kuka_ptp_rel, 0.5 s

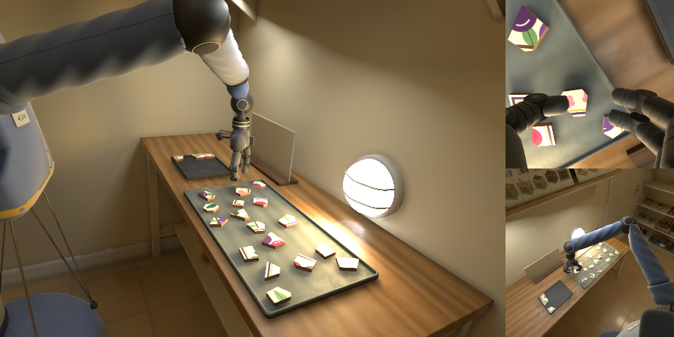R joints 113 20 -117 98 -69 18 105, 787 -39 62, 1 0 -100, 49 87 0, 49, tips 0 -37 160, 15 35 161, -15 35 161. Torso joints 516. Base. Camera 472 -1062 519, 32 87 -37, 95 -31 7

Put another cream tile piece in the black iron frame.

PTP_REL {A1 -0.96, A2 1.86, A3 -1.07, A4 -0.29, A5 0.42, A6 -0.94, A7 0.10}
